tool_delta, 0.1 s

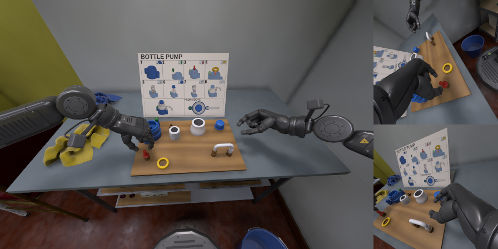R 206 349 327, -82 57 -4, -5 0 100, 13, tips 15 27 124, 15 67 126, 7 44 74, -10 40 66, -21 39 60. L -149 379 260, 0 100 0, -98 0 -18, 17, tips 15 -24 124, 15 -70 125, 6 -43 74, -10 -40 66, -21 -39 60. Base. Head -3 37. Camera 463, 0 71 70, 100 -1 0

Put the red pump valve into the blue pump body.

R500500500500500500499t500500500i500500500m500500500r500500499l500500500 L500499510500500500493t500496500i500505500m500500500r500500500l500500500 B500500500 E499500
